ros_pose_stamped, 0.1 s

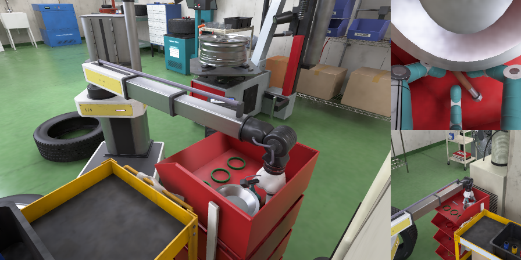R 648 734 3, 0 0 -100, -98 22 0, 34, tips 0 -25 132, 22 13 132, -22 12 132. Camera 1159 522 581, -86 -2 -51, -3 100 0
pose: {position: {x: 0.6481, y: 0.7342, z: 0.0032}, orientation: {x: -0.624, y: 0.781, z: -0.001, w: 0.000}}
gripper: {position: 0.0345}
thumb: {thumb_x: 0.0000, thumb_y: -0.0252, thumb_z: 0.1324}
index: {index_x: 0.0221, index_y: 0.0128, index_z: 0.1322}
middle: {middle_x: -0.0216, middle_y: 0.0124, middle_z: 0.1322}

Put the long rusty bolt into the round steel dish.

pose: {position: {x: 0.6481, y: 0.7343, z: 0.0031}, orientation: {x: -0.625, y: 0.781, z: -0.001, w: 0.000}}
gripper: {position: 0.0276}
thumb: {thumb_x: 0.0000, thumb_y: -0.0207, thumb_z: 0.1324}
index: {index_x: 0.0186, index_y: 0.0108, index_z: 0.1322}
middle: {middle_x: -0.0181, middle_y: 0.0104, middle_z: 0.1322}
